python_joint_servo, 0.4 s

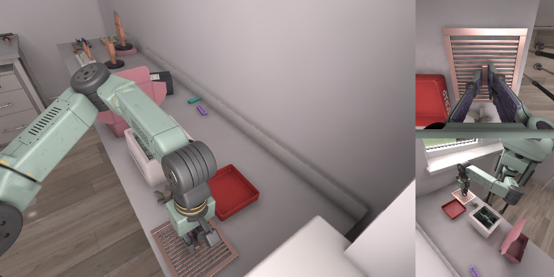R joints -27 108 81 122 70 88 4, 538 -239 26, 0 0 -100, -99 17 0, 12. Torso joints 517. Camera 391 -431 534, 54 54 -64, 72 -69 2
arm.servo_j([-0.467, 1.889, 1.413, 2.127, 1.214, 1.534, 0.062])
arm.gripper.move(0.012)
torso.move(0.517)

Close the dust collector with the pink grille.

arm.servo_j([-0.489, 1.929, 1.329, 2.087, 1.137, 1.594, 0.093])
arm.gripper.move(0.000)
